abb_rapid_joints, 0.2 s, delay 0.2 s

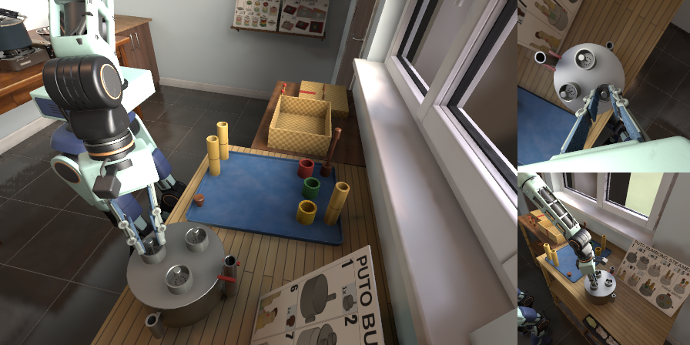R joints 25 37 -30 105 35 34 -31, 395 -407 168, 16 -15 -98, -71 -71 -1, 25. Torso joints 404. Base. Camera 634 -643 586, -12 75 -66, 98 20 6
MoveAbsJ [25.4,37.3,-30.3,104.6,35.1,34.2,-31.3], vmax, fine, tool0;
g_MoveTo 25.5;
Set_torso [404.4];
Set_base [0.0,0.0,0.0];

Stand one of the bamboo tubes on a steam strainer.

MoveAbsJ [17.0,27.4,-34.7,109.5,27.4,38.8,-26.6], vmax, fine, tool0;
g_MoveTo 25.8;
